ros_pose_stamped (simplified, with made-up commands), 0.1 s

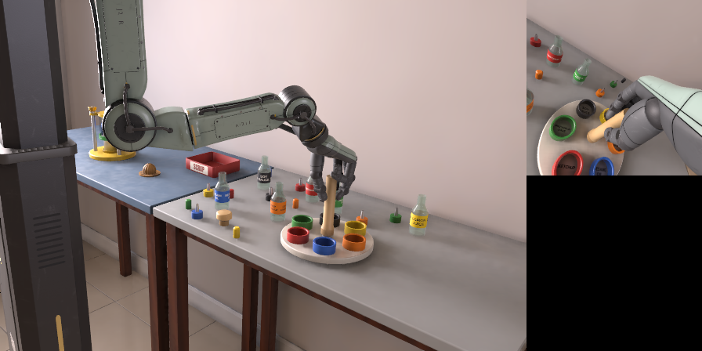R 523 -108 134, 3 -1 -100, 100 -2 3, 16, tips 19 39 148, 30 72 149, 7 76 149, -13 52 68. Base. Camera -277 -937 561, 56 77 -32, 82 -58 4
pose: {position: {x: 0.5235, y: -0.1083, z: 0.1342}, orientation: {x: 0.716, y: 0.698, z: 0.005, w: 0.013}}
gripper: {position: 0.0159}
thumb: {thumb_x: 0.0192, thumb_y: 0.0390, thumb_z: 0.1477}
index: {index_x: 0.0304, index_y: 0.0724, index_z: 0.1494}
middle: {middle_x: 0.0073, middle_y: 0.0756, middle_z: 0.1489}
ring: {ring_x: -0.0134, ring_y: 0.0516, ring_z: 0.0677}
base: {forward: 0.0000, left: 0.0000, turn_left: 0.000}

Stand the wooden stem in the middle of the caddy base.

pose: {position: {x: 0.5242, y: -0.1064, z: 0.1311}, orientation: {x: 0.790, y: 0.613, z: 0.004, w: 0.014}}
gripper: {position: 0.0008}
thumb: {thumb_x: 0.0222, thumb_y: 0.0615, thumb_z: 0.1402}
index: {index_x: 0.0284, index_y: 0.0623, index_z: 0.1454}
middle: {middle_x: 0.0072, middle_y: 0.0640, middle_z: 0.1439}
ring: {ring_x: -0.0134, ring_y: 0.0517, ring_z: 0.0677}
base: {forward: -0.0001, left: 0.0000, turn_left: 0.001}
